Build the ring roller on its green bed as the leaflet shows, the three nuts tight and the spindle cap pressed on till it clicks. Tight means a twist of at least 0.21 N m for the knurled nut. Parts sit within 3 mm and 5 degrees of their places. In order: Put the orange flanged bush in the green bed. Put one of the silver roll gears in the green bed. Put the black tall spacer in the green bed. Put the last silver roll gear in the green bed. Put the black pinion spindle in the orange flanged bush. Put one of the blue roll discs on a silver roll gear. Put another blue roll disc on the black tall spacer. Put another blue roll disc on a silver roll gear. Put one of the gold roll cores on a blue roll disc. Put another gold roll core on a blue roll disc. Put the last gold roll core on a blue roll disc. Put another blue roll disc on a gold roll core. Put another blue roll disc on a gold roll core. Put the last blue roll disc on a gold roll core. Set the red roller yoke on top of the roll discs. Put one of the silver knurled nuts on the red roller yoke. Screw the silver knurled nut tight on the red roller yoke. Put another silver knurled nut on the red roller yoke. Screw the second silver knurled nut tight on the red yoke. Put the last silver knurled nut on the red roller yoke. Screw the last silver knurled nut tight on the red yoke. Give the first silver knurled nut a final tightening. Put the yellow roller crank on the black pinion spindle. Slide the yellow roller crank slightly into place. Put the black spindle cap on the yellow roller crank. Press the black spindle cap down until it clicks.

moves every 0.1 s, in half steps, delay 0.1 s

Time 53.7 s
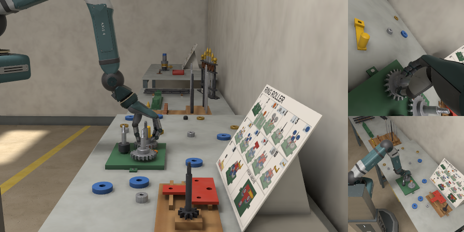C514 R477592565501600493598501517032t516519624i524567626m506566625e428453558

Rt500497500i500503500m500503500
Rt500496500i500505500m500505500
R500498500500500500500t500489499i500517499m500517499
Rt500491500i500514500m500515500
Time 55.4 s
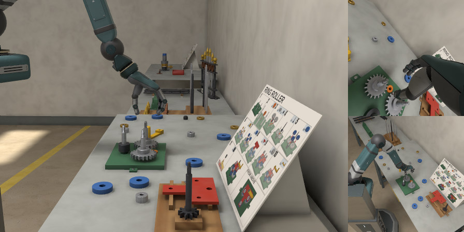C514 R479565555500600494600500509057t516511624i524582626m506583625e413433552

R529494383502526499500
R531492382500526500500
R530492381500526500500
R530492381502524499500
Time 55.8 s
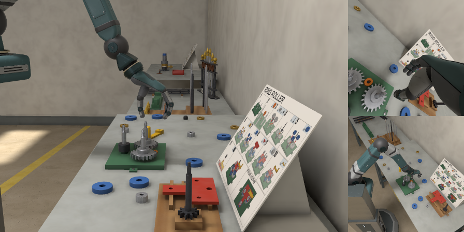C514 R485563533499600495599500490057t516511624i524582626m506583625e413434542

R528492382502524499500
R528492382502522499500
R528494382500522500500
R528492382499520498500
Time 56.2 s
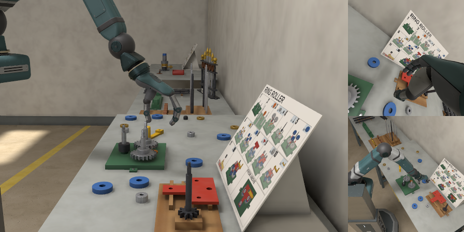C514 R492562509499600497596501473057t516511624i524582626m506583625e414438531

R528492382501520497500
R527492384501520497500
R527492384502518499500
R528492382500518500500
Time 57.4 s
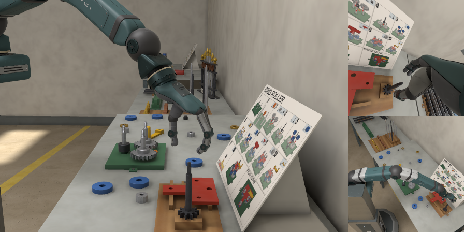C514 R509559443500600500581500441057t516511624i524582626m506583625e419469504

hold
hold
R498500501500500500500
R500500500
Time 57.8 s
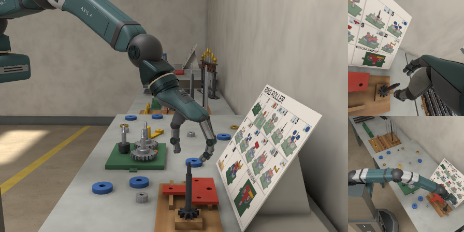C514 R509561439500600500580500440057t516511624i524582626m506583625e419474502

hold
R500502500t500506500i500494500m500494500
R497516499t500512500i500488500m500488500
R496534498t499512500i500488500m500488500
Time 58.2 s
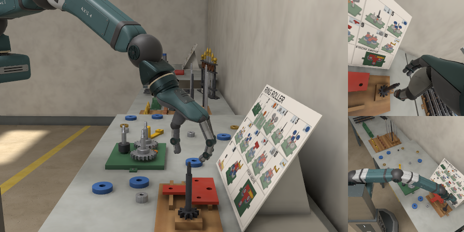C514 R509561439500600500580500440051t516513624i524579626m506580625e419474502

R497552499t500503500i500498500m500499500
R500558500t501513497i499494498m500495498
R500556500t500503500i500498500m500498500
R500548500t500499500i500499500m500499500
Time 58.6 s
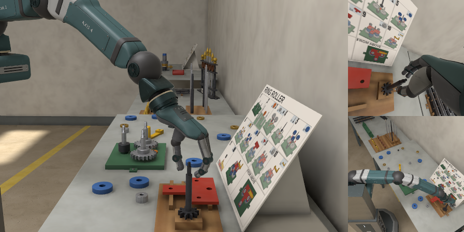C514 R509572439500600500580500440030t516525623i523570625m506571624e420480501

R500536500t500507499i500495499m500496499
R500526500t500498500i501500500m501500500
Rt500508499i500496499m500496499
Rt499496501i500503501m500501501
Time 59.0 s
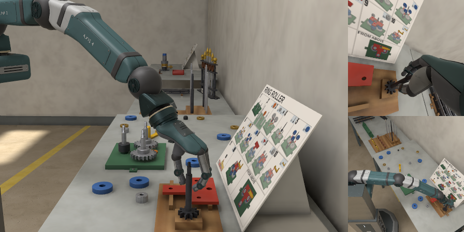C514 R509579439500600500580500440025t516527623i524567625m506569624e420487501

hold
hold
R500500500t500503500i500496500m500496500
Rt500504500i500495500
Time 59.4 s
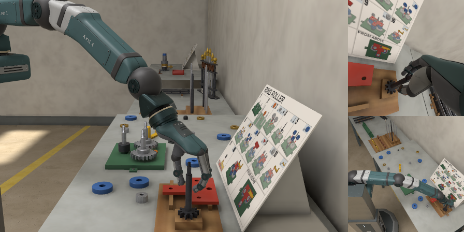C514 R509579439500600500580500440029t515525624i524569625m506569625e420487501

Ri500495500m500495500
Rt500503500i500495500m500496500
Rt500503500i500495500m500496500
Ri500495500m500496500
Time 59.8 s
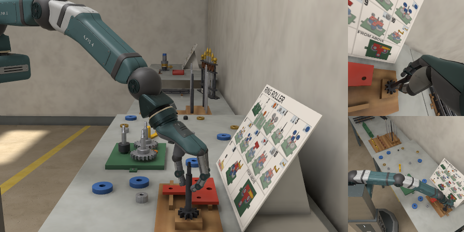C514 R509579439500600500580500440018t515530624i524563625m506563625e420487501

Rt500503500i500495500m500496500
Rt500499500i500495500m500496500
Rt500498500i500494500m500495500
Ri500494500m500495500
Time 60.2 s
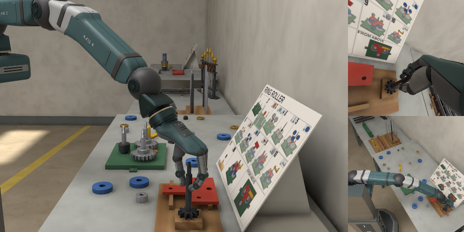C514 R509579439500600500580500440011t515531624i524557626m506558625e420487501

Ri500494499m500495500
Ri500499499m500495500
Rt500502500i499498499m500500499
Rt501506499i499497499m500500499
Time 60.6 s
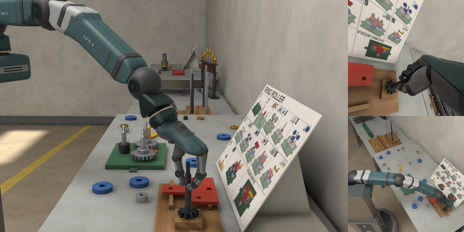C514 R509579439500600500580500440009t515529624i524553625m506553625e420487501

R498496501t501510498i499494499m500498498
R498474501i499494498
R499448505t501508498i498493498m500495498
R495428524500498500500t501510497i498492497
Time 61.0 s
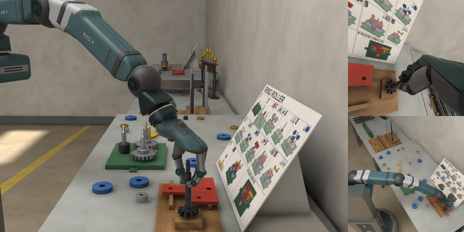C514 R509576439500600500580500440006t515532624i524552626m506553624e420485501

R490426550500496500500t501511497
R483442577500492500500t501512497i498492497m499495498
R477466599500490500500
R474482610501488502500
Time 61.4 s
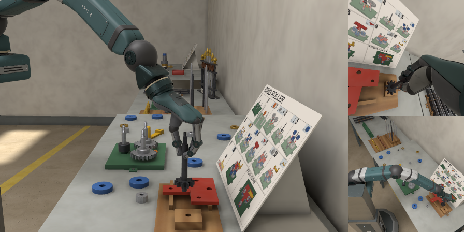C514 R506563453501600500583499444004t515532624i525551626m506553625e418462507

R475486612501486502500
R476488614501486502500
R476488614501486502500
R478486613501486502500
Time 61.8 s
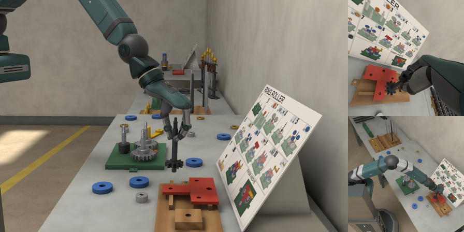C514 R501561473500600500587500451004t515532624i525551626m506553625e417451515

R478486613501484502500
R476488614500484500500
R476488614500484500500
R477486615501482502500
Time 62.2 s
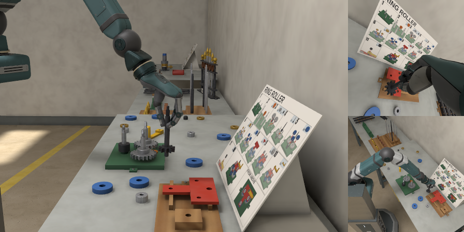C514 R496559496501600500592499461004t515532624i525551626m506553625e415441525

R479486614501482502500
R476488614501480502500
R476488614500480500500
R477490615500480500500
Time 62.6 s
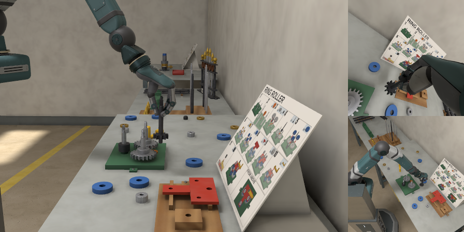C514 R491556518500600500597500474004t515532624i525551626m506553625e412434535

R477496615501480502500
R479516610501480502500t502512497i497492497m500496498
R480538600500480500500
R484558584500484500500
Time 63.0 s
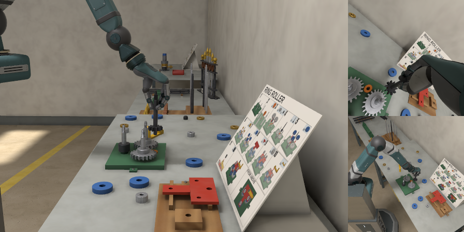C514 R486558540500600500599500489004t515532624i524551626m506553625e410430544

R486566564500488500500
R493562539500492500500
R497550523
R499528510
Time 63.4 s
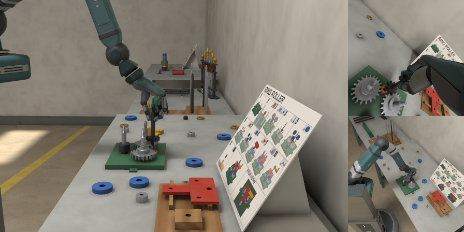C514 R484571551500600500600500497004t515532624i524551626m506553625e417437549

R498510504
R498500501500500500500
R498498501
hold
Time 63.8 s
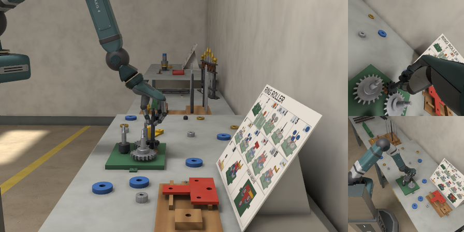C514 R484573552500600500600500497004t515532624i524551626m506553625e419440550

R502502499503504498500
R500506500506508499500
R499508498504508500500
R500508500
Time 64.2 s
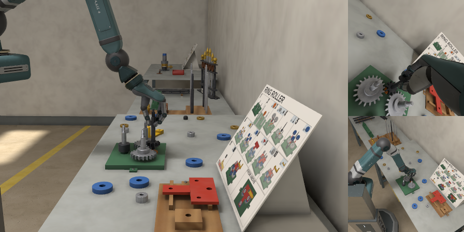C514 R484574552501600502600500494004t515532624i524551626m506553625e420441550

R500506500
R500504500502502499500t503512496i497491496
R499502498506508499500
R498500497511516498500
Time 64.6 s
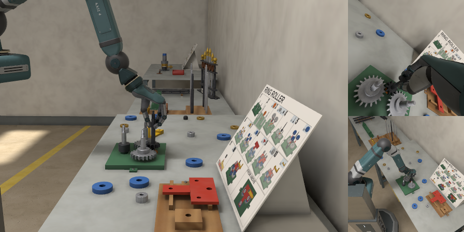C514 R484576552501600504600499492004t515532624i524551626m506553625e421442550

R498500497517522497500
R498500497519526496500
R498500497519526496500
R498500497516522495500
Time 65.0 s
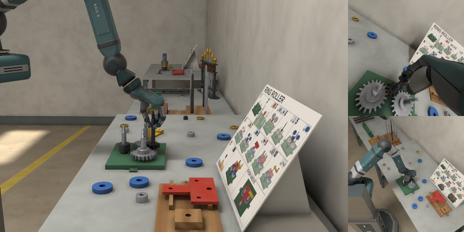C514 R484576552505599515597499476005t515532624i524551626m506553625e421442549

hold
R501498502503504501500
hold
Rm500497499
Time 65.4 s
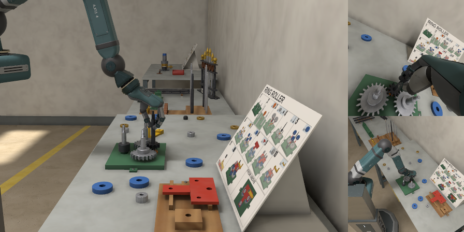C514 R484576551507598519595500469005t515532624i524551626m506553625e421443548

R499500503
hold
R499502503
R501506502
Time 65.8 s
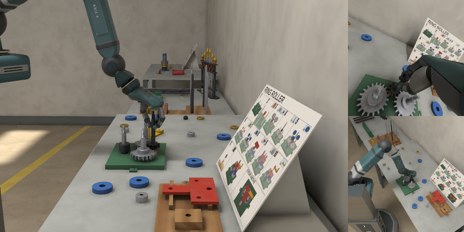C514 R484576551507598519595500469005t515532624i524551626m506553625e421443548

R501512502
R501512502
R501512502
R499510503
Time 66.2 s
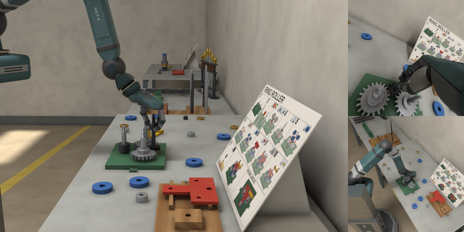C514 R484578551507598519595500469005t515532624i524551626m506553625e423444548

R499508503
hold
hold
Rt501506498i499495498m500498499
Rt500501500i500501500m500499500
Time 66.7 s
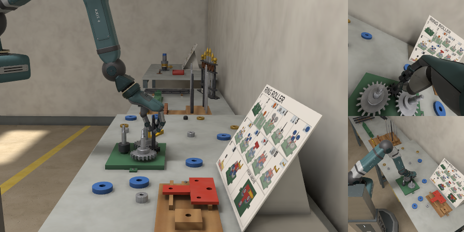C514 R484579551507598520595500469005t515532624i524551626m506553625e423445548

Rt500498500i500502500m500502500
Rt500496500i500504500m500505500
Rt500490500i500514500m500513500
Rt500477500i500530499m500525500
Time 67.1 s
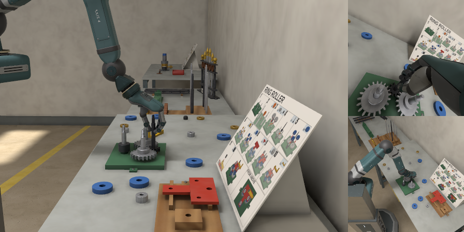C514 R484580552507598520595500469011t515529624i524554626m506556625e424446548

R500500500t500474500i500528500m500528500
Rt500484500i499522500m500522500
Ri499511500
hold
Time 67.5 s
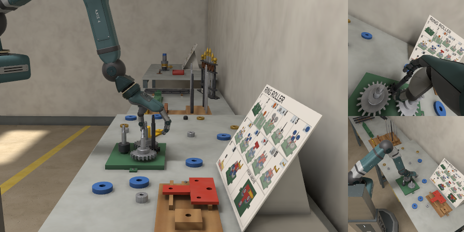C514 R484580552507598520595500469065t515505624i524585626m506586625e424446548

hold
hold
R500486500
R500464500
R500438500
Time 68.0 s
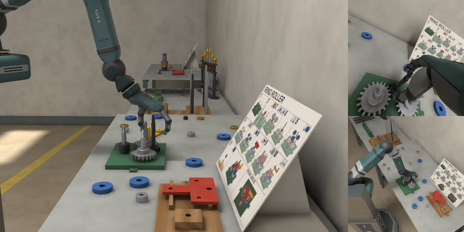C514 R484579552507598520595500469068t515505624i524588626m506588625e423445548

R500418500
R513412495497498499500
R537420483494494501500
R559454475489492502500
